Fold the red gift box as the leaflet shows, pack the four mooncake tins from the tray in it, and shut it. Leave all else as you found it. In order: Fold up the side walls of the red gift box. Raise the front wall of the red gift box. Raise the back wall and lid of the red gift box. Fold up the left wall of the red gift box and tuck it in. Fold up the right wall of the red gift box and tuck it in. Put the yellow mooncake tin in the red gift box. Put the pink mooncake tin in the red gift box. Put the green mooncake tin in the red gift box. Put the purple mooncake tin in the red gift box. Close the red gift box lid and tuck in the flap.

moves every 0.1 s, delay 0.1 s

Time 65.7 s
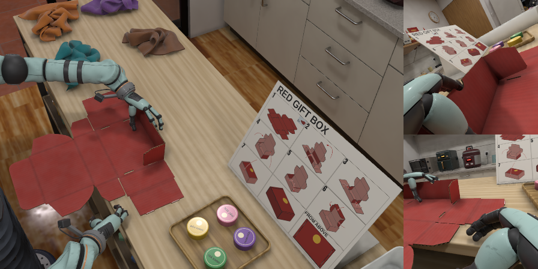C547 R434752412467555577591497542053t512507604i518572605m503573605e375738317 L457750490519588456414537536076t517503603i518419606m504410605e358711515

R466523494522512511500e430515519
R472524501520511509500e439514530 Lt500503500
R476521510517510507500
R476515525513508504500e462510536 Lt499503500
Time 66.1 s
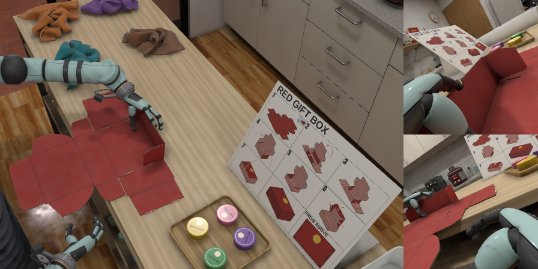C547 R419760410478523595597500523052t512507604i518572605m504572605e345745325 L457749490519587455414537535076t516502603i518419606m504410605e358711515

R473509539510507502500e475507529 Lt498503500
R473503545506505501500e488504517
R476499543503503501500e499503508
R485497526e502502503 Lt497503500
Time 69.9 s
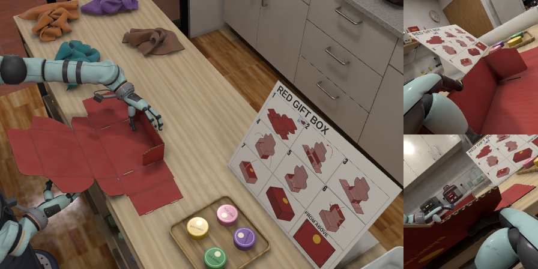C547 R406743437496510599600501504053t512506604i517573605m504573605e327749347 L457749490519587455414536535075t514502604i517419606m504410605e358711515

Ri501501500e524504476 Li501500500
Ri502501501e529503470
Ri502502501e529501472 Li500501500
Re528500476 Lt490502499
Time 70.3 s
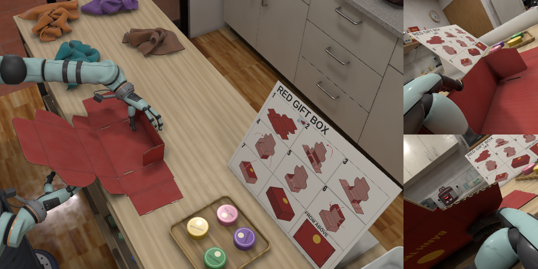C547 R407740437499513599600501501054t512506604i517573605m504573605e333750343 L457749490519587455414536535076t514502604i518418606m504410605e358711515

Re528499479
Re528498481
R503496503500501500500t500497500i501504499m500503500e528499487 Li500501500
R513484513497506500500e521510515
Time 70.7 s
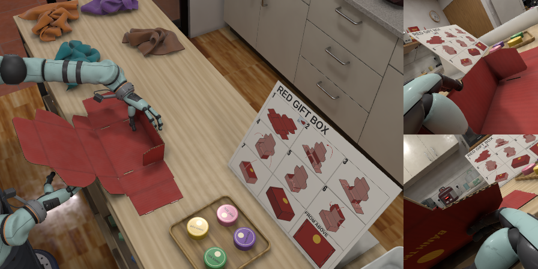C547 R407740437499513599600500501054t512506604i518573606m503573605e345749334 L457749490519587455414536535075t514502604i517418606m504410605e358711515

R525473525494512501500i501505499e516520548 Li501502500
R533475532492515501500t501498500i501506499e522521563 Li501501500
R535483532492516501500e530514561
R527491525494514501500i501505500e526507546 Li501501501
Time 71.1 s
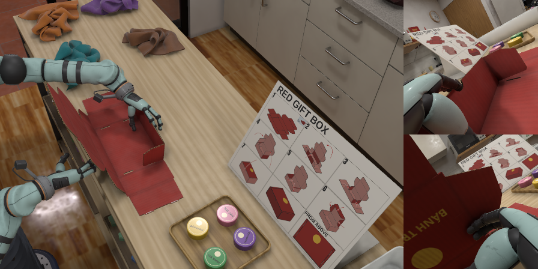C547 R419731447517521596598501483060t512503604i518576605m504576605e355756349 L456749490519587455414536535074t514502604i517420606m504410605e358711514

R518498515495511500500e518502527 Li501502501
R513517501496508498500i500503500e511500500
R512534490497506496500e501499480
R514537480496504495500i499502500
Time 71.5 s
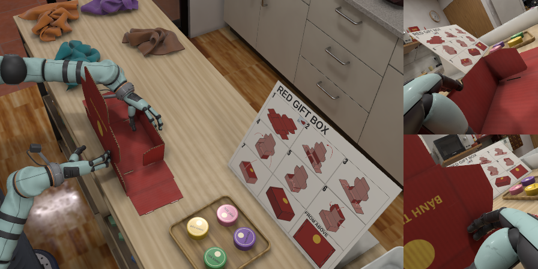C547 R427735451532527591595498468061t513502604i519578605m503576605e363757360 L457749490519587455413536535075t514502604i517419606m504410605e358711515

R516532475496503496500i499502500
R518524472496503498500 Lt489502498
R519515475497502499500i499502499e506494478
R521506491498498500500e522495486 Li501502500
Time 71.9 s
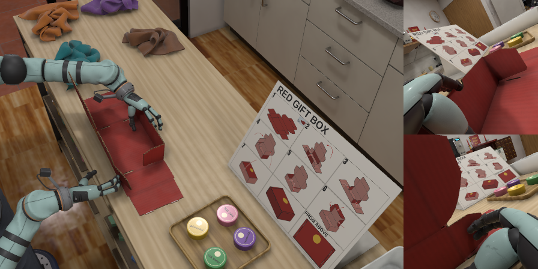C547 R434748440538530588593491463061t513502604i518577606m503576605e361756349 L457749490519587455414536535075t514502603i517419606m504410605e358711515

R523499509499492500500 Lt490502499
R520495518500487501500i500501500 Li501502500
R515493520500483502500 Lt492502499i501503501
R508493518500481503500i501499501 Li501503501
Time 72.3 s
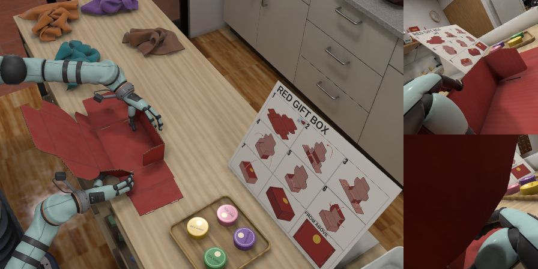C547 R442748443525531592597491477064t511501604i517579605m503576605e375753344 L457749490519587455414536535074t514502603i517421606m504410605e358711515

R503493516500481503500t502502501i501496501m500498500
R499494514501481502500t503509501i501494501e544473487 Li501502500
R497495512502482502500t504517501i500489501m500495500
R497496511502484502500t504529498i500483499m500492499
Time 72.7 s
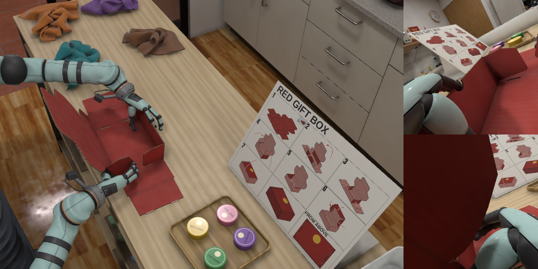C547 R442746449497530595600494505061t509501604i518576606m504574605e395743338 L457750490519587455414536535075t514503603i518422606m504410605e358711515

R498497510501486501500t506537493i499478497m500489498 Lt492502500i501500500
R499498510501489501500t506532493
R499498510501492502500t505525492i500483496m500487498
R498498510501494502500t504511497i500492498m500490499 Li500500501
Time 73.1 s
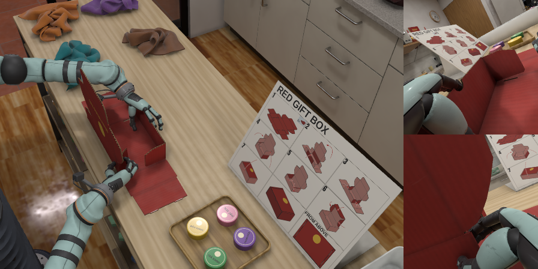C547 R441745453479528594597496523018t510529601i517557604m504564603e406735336 L457749490519587455414536535073t513501603i518421606m504410605e358711515

R497498509501495502500t502501500i500497499m500495500 Li500501500
R496498508501495502500t500497502i500504501m500504501 Lt494504499
R494499507501496501500t499499501i500503501 Li500502500
R494500506500497501500t499500500i500502501m500503500 Li500502501
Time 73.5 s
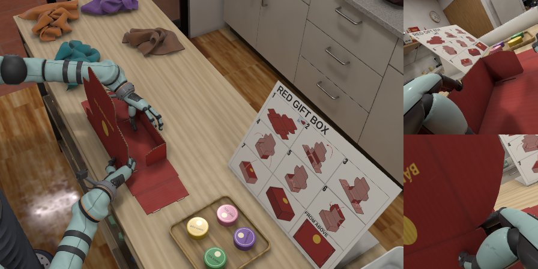C547 R440744455471525592595498531013t511530602i517553603m504559603e411731338 L457749490519587455414537535072t513501603i517421606m504410605e358711515

R494500504500497502500t502493503i501505502m500499502 Lt495504499
R494500503500498502500 Lt495505499
R494500502500499502500m500498501 Li501501500
R495500501t502503500i500499500m500501500 Lt495504499
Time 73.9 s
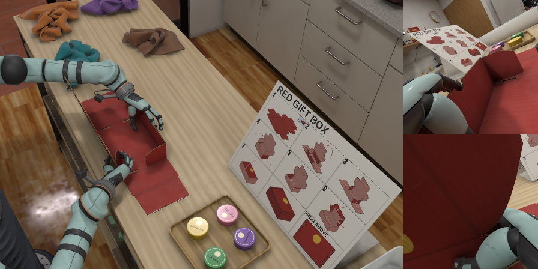C547 R438744456468524591594500533024t511522605i518559605m504560605e412730338 L457749490519587455414537535073t513501603i517420607m504410605e358711515

Rt502511497i500495499m500500499 Li501500499
Rt503515496i500493498m500499499 Lt496504499i501499499
Rt502512497i500495499 Li501500500
Rm500498500 Lt496505500i501502501
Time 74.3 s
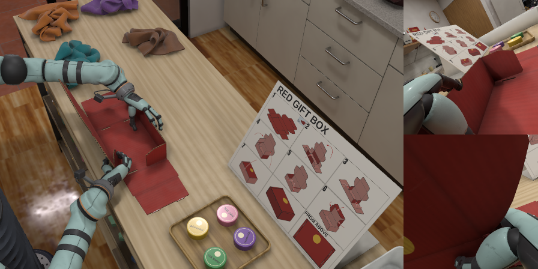C547 R437744456467524591594500534018t511526604i518555604m504559604e412730338 L457750490519587455414537535073t513500603i517420606m504410605e358712515

hold
Rt501506499 Li501504501
Rt501504499 Li501502500
Rt500502499i500501500
Rt500501500i500502501m500501501 Li501502500
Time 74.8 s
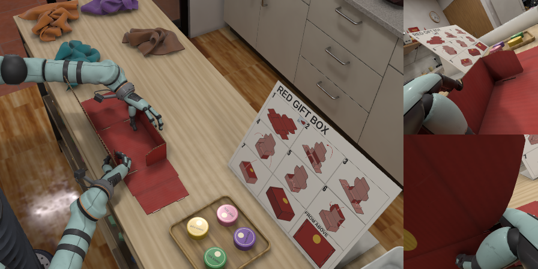C547 R437744456467524591594500534015t512527604i518554604m504558605e412730338 L457750490519587455414537535073t514501603i518421606m504410605e358711515

Rt500501500 Li500502501
Rt501501500m500501500
Li500503501
R500499501t501501500i500501500 Lt496505499i501501500
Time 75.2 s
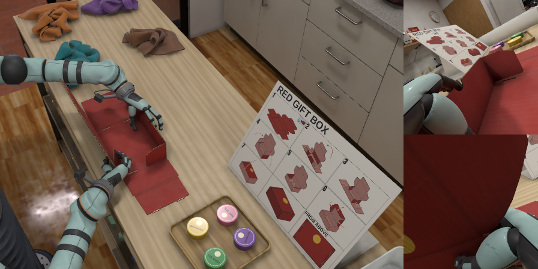C547 R437744456467524591594500534020t511525604i518556605m504559605e412730338 L457750490519587455414537535073t513501603i517420606m504410605e358711515

Rm500501500
Lt497505499i501500500
hold
Rt502502500
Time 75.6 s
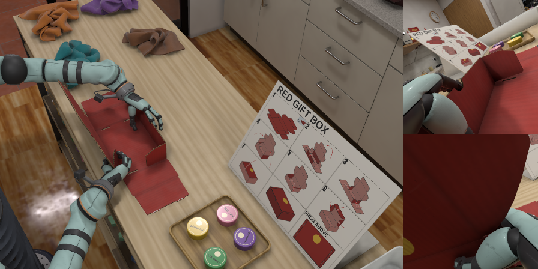C547 R437744456467524591594500534022t511523605i518557605m504560605e412730338 L457750490519587455414537535073t514501603i518420606m504410605e358712515

hold
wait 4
Li500501500
hold
hold
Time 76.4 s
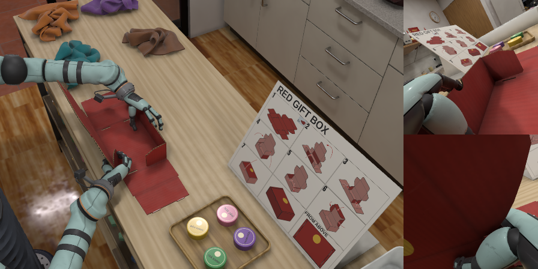C547 R437744456467524591594500534022t511523605i518557605m504560605e412730338 L457750490519587455414537535073t514501603i517420606m504410605e358712515

Lt497505500i500502501
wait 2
Li501502500
Lt498505500i501501500
hold
Li501500500
Li501500500
hold
R502500501500498500500 L499505497499502498500
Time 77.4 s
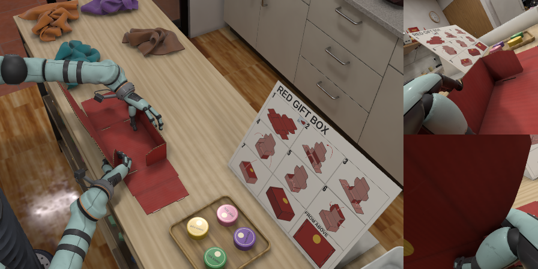C547 R437744456467524591594500534023t511523605i518557605m504560605e412730338 L457749490519587455414537535073t514501604i517419606m504410605e358711515

R507500501500496500500 L502497495499504498500
R504499497500497500500t501502499 L498493491499504498500
R491498491 L488493486
R478497487 L479496482e481505517
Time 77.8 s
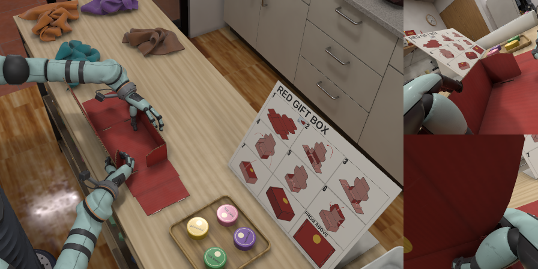C547 R438745455463524590593501537024t513521605i518557605m504560605e414727337 L457748488518587454416538538077t512504603i517419606m504410605e359711514

R474497485t500507499i500499500m500499500 L475498481500501499500
R475499486t501511498i500496499m500498500 L475499483t501501499
R477500487t502514497i500494498m500497499 L477500485
R477500487t502512497 L477500485
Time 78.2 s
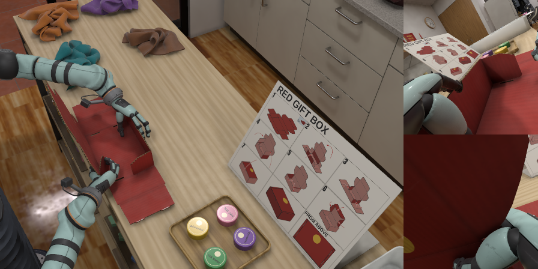C547 R427744449464524590593500537021t511523605i518556605m504559605e407730331 L447748480519587454416538539079t512505603i517419606m504410605e350713522

R477499487t502507499i500498500m500499500 L476499485500502500500t501503501
R481498490t501503500i500501501m500501501 L480502488t500505501i502502500
R490498495500500500500t501501500i500502501 L489510494
Rt501501500i500502500 L497511498i502502500
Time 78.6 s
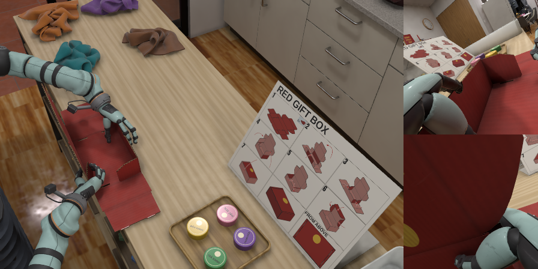C547 R419744445464524590593500537018t512525604i518554605m504558605e400732325 L439749475518587454416538539081t514508604i517419606m504410605e343713527

Rm500501500 L499510499t498503499
Rt502501500i500501500 L499509499t498504498i501502501
Ri500501500m500501500 Lt497505498i501503501
hold
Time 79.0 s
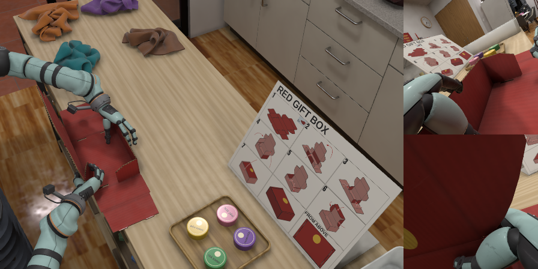C547 R419744445464524590593500537021t512523605i518556605m504559605e400732325 L439749475517588455416537540081t515508604i518419606m504410605e344713527

Rm500501500 Lt496506498i500504501
Li500505501
Lt495506497
R500499501 Lt495506497i501504501
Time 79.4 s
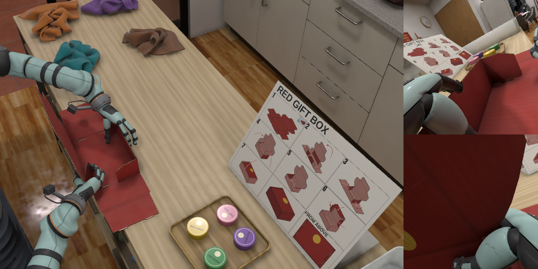C547 R419744444464524590593501537023t512522605i518557605m503560605e400732325 L439749475516588455416536540080t515508604i517420606m504410605e344713527

Lt494506497
Rt501503499 Lt494505498i501503500
Lt494504499i501502500
Lt494503499
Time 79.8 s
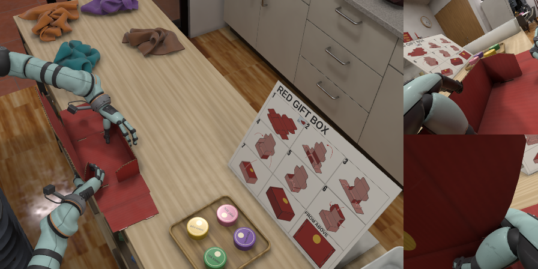C547 R419744444464524590593500537023t512522605i518557605m503560605e400732325 L439749475516588455416536540081t515509603i517421606m504410605e344713527

Rt501505499 Lt494502499
Rt501508499i499497500m500499500
Rt502510498i499496499m500498499 Lt493503498
hold
Rt502508498i500498499 Lt493502498i500503501
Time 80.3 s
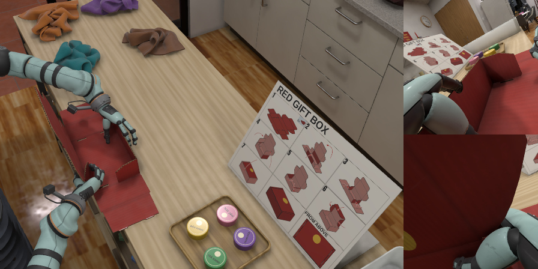C547 R419744445464524590593500537021t512523605i517555605m504559605e400732325 L439749475516588455416536540080t515508604i517420606m504410605e344713527

Rt501506499 Lt492502498
Rt501504499i500501500m500501500
Rt501503500i500502501m500501501 Lt493502499i501504501
Rt501502500 Lt492502498
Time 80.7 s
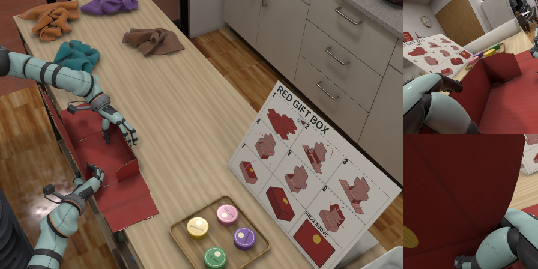C547 R419744445464524590593501537019t512525604i517554604m504558604e400732325 L439749475516588454416536540081t515508603i517419606m504410605e344713527

Rt500501500 Lt493502498
Lt490501498
Rt501502499m500501500 Lt493501498i502503500
Lt494500499
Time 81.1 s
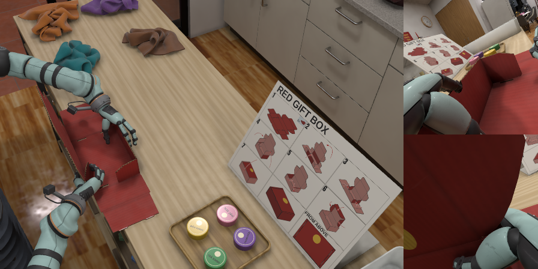C547 R419744444464524590593500537022t512523605i517557605m503559605e400732325 L439749475516587454416536539081t515508603i517420606m504410605e344713527

Lt495499499
Ri500501500 Lt496499500i502504501
Rt501505499i500499500m500499500 Lt495498500
Rt502507499 Li501505501
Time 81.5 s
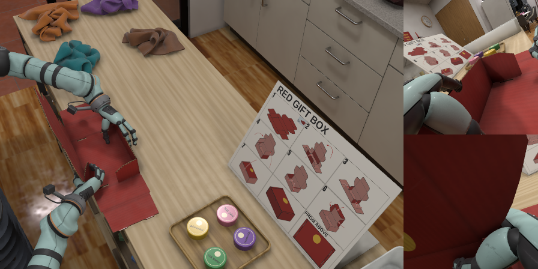C547 R419744445464524590593500537024t511522605i517557605m503560605e400732325 L439749475516587454416536539080t515508602i518420606m504410605e344713527

Rt502509498i500497499m500498499 Li501505501
hold
Rt501506499
Ri500499500
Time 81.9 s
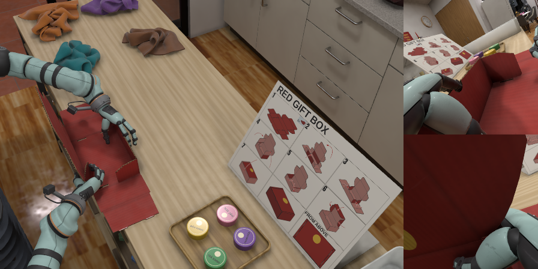C547 R419744445464524590593500537020t512523604i517555605m503558605e400732325 L439749475516587454416536540080t516507602i518420606m504410605e344713527

Rt501506499
hold
Rt501505499i500501500m500501501 Li501506501
Rt501504499
Rt501503499
Rt501502500
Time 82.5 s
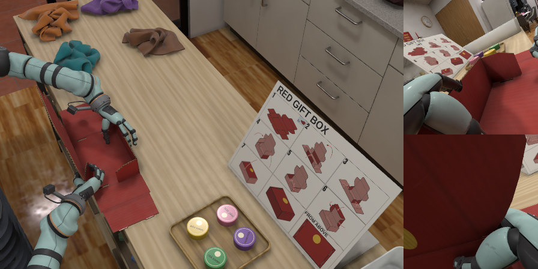C547 R419744445464524590593501537021t512523605i517556605m503559605e400732325 L439749475516587454416536539080t516507602i518420606m504410605e344714527

Li500506501
R503499499500501499500t500501500
R507500498499502498500t500501500
R510500497499504497500t500501499i500501500m500501500e501499499
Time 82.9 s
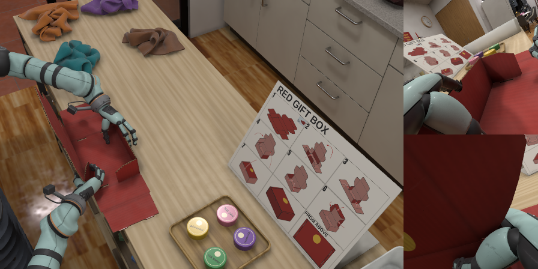C547 R419744444464524590593500537024t512521605i517557605m503559605e399732325 L439749475516587454416536540080t516507602i517420606m504410605e344713527

R511500494499506497500t500504499i500499500m500501500e496501498
R511500492499507498500t500505499i500501500e489506497
R510500491499508498500t500506499i500501500m500501500 Li501506501
R508501491500511498500t500499499i500508500m500507500
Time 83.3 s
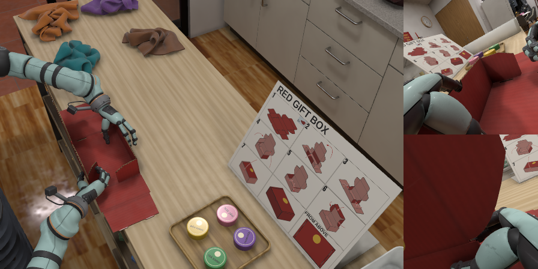C547 R424745442472527592595497530030t512516605i517557605m503560605e397733324 L439749475516587454416537540079t515507602i517420606m504410605e344714527

R507501490500514498500t500499499i500510500m500507500 Li502506501
R505502487500515499500i500507500
R505502485500516499500t500502499i500504500m500504500
R500503478501515499500t501499499i500505500m500506500
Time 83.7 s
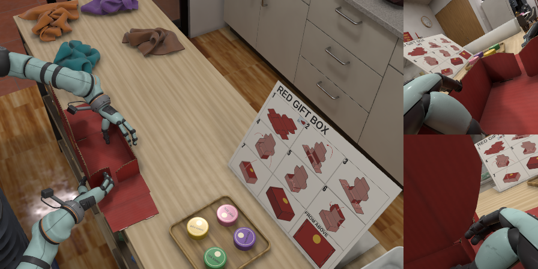C547 R427745437490528596599495511043t512510605i518566605m503566605e384740324 L439749475516587454416537540079t516507602i517420606m504410605e344714527

R492506466501513500500i500503500
R483508463502508501500t501497499i500506500m500506500e446495482
R476510469502504502500t500496500i500503500e453490482
R475512478502501503500t500495501i500505500m500505500
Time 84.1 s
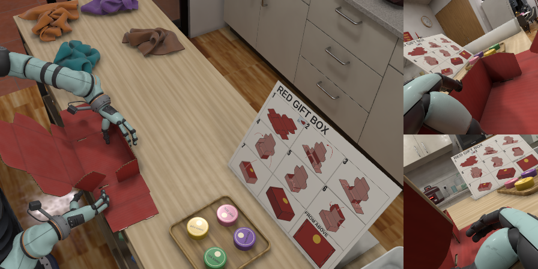C547 R425748424508526596600495494050t513508604i518570605m503572605e363742320 L439749475516587454416536540079t516507602i518421606m504410605e344713527

R478513484502500505500t500495501i500504500m500503500
R484514492501502504500t500496500i500505500m500504500
R490516499501505502500t500495500i500506500m500503500
R495518506500510500500t500495500i500505500m500505500
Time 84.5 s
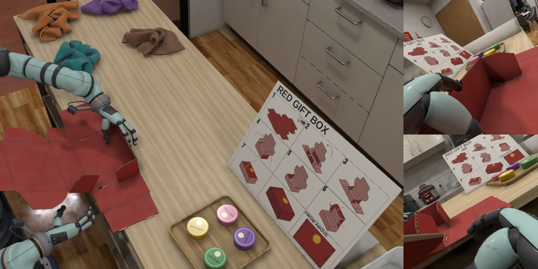C547 R415754417509525597600500491060t513503605i518575605m503577605e347739317 L439749475516587454416536539080t516507602i518421606m504410605e344714527

R498519511500514500500t500492500i500507500m500508500 Li501506501
R498514510500512500500i500506500
R499506505m500504500
hold
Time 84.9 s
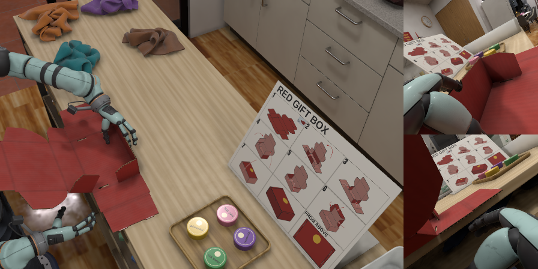C547 R414762420525524594597500475076t513495604i518584605m503584605e330745334 L439749475516587454416537539079t516507602i518420606m504410605e344714527

hold
hold
hold
hold
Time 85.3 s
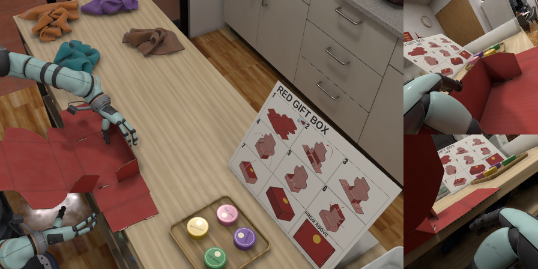C547 R415762421525524594596501474079t513493604i518585605m503585605e329745335 L439749475516587454416536539079t516507602i518421606m504410605e344714527

R507499505500502500500 L499507500499498498500
R514499511500504500500 L499507501500494498500
R516499513500505500500 L500507502500493498500i500505501
R515495512499504500500e511510514 L500506502499494497500
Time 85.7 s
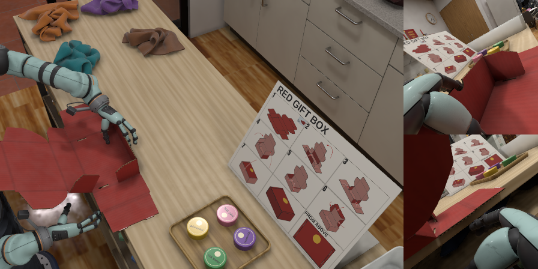C547 R419762423529524593595500470079t513493604i518585605m503585605e330747339 L439750476519588456413536534078t515507602i518423607m504410605e343713528

R510477508495502495500e515506501
R504460505492499491500e521503490 Li500501500
R504462506493492493500 Li499500500
R509473509495485497500 Li499499500
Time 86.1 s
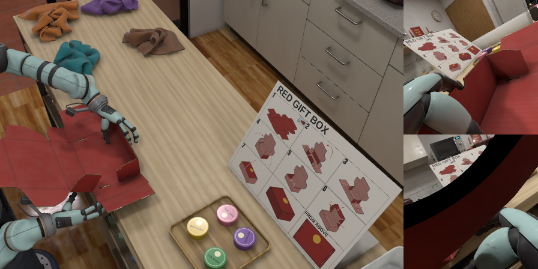C547 R422751427531529590595491470078t513493604i517585605m503585605e337750340 L439749476521587456412536531077t515507602i518424607m504410605e342711529

R517478513496482498500i502501500 Li499498500
R522480516496482498500 Lt496499500i500499500
R517484514496483495500 Lt497499500i500499500
R510489511498484491500t502502501 Lt495499500
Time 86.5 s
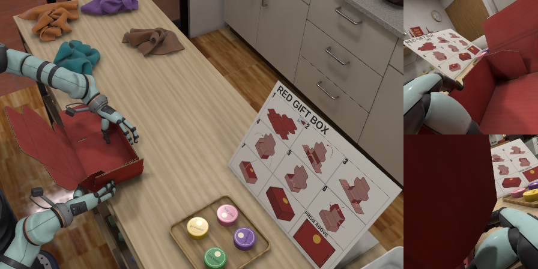C547 R429743432509534594599486496080t510492604i517586605m503585605e368748328 L439749476521588456412536531079t515506603i517420606m504410605e342711529

R505492508499486488500t503502501i502499500 Lt495499500i501499500
R503494506500488486500t504503501
R501494506502490484500t503503501i501498501 Li501500499
R499493505502492483500t502510503i500494502m500497500 Li500500499
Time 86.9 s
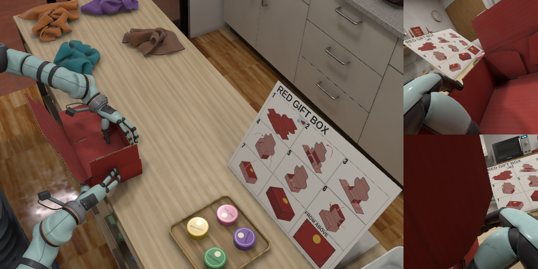C547 R431740435496535594593467516080t512490603i518585605m503585605e383740323 L439749476521587456412536531079t514506603i517418606m504410605e342711529

R497493503503495483500t501516503i499490502m500494500 Lt497500500i500499499
R497494502503496484500t501512503i499493501m500496500 Lt496500500
R498496501502498490500i500495500m500497500 Lt499501499i501500500
Rt501504501 L500507499t496500499i501502501
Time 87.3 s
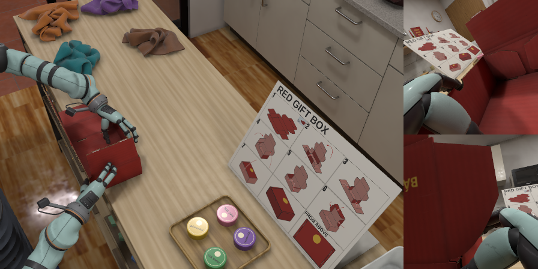C547 R430738436497533594581446521071t512496605i516580607m503581605e382742324 L439749477521587456412537531079t515505603i517418605m504410605e342711529

Rt500502501i501499500
Rt500501500i501500500 Lt495500500i500504501
Ri501501500m500501500 Lt496500500
Rt500501500 Lt495499500i500506501
